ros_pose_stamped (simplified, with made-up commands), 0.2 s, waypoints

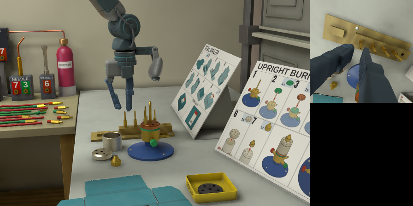R 637 9 101, 0 0 -100, 93 -36 0, 16. Base. Camera 97 -1012 427, 52 82 -26, 84 -54 -1
pose: {position: {x: 0.6369, y: 0.0093, z: 0.1011}, orientation: {x: -0.826, y: -0.564, z: 0.001, w: 0.002}}
gripper: {position: 0.0160}
base: {forward: 0.0000, left: 0.0000, turn_left: 0.000}

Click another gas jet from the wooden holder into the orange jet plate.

pose: {position: {x: 0.6371, y: 0.0088, z: 0.0975}, orientation: {x: -0.826, y: -0.564, z: 0.001, w: 0.002}}
base: {forward: 0.0001, left: 0.0000, turn_left: 0.000}
